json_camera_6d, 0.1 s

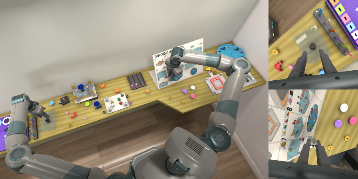R 261 -83 1239, 3 47 88, 50 76 -42, 19. L -616 184 1173, 3 47 88, -98 -15 11, 42. Base. Camera 2041, -3 -47 -88
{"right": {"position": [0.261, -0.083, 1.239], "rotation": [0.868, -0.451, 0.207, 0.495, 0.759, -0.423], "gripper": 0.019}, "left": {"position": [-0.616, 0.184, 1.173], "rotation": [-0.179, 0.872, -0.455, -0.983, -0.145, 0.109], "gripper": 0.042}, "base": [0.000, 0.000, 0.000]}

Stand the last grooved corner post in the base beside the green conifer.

{"right": {"position": [0.185, -0.067, 1.230], "rotation": [0.885, -0.421, 0.197, 0.464, 0.777, -0.425], "gripper": 0.000}, "left": {"position": [-0.616, 0.185, 1.174], "rotation": [-0.179, 0.872, -0.456, -0.983, -0.146, 0.108], "gripper": 0.042}, "base": [0.000, 0.000, 0.000]}
